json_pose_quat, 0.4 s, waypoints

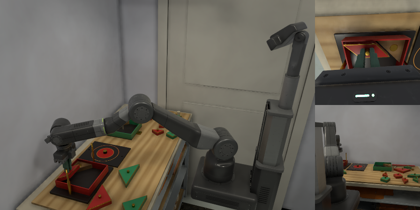R 738 277 87, 0 0 -100, 6 -100 0, 11. Base. Camera 19 1073 896, 29 -85 -43, -95 -32 0
{"arm": {"position": [0.738, 0.277, 0.087], "rotation": [0.001, -0.999, -0.032, -0.002], "gripper": 0.011}, "base": [0.000, 0.000, 0.000]}

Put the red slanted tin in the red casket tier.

{"arm": {"position": [0.739, 0.277, 0.077], "gripper": 0.000}}
